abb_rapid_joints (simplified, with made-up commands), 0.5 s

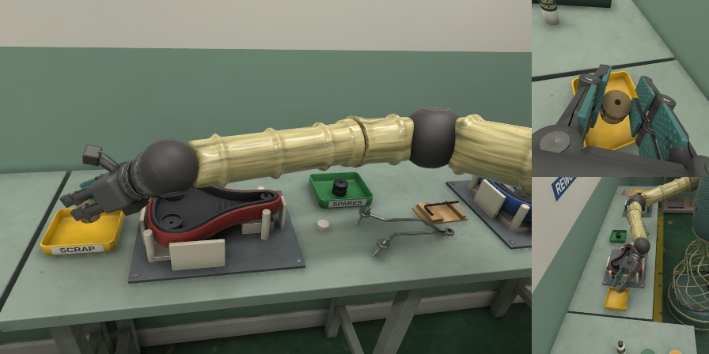R joints 76 -8 90 87 29 53 60, 680 524 89, 53 66 -54, 78 -63 -1, 34. Torso joints 595. Camera 87 383 511, 78 -27 -56, -30 -95 5
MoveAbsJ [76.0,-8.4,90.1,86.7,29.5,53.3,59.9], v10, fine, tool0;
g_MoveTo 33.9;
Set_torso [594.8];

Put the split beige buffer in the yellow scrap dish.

MoveAbsJ [73.7,-10.4,88.4,81.4,27.4,50.0,60.1], v100, fine, tool0;
g_MoveTo 27.4;
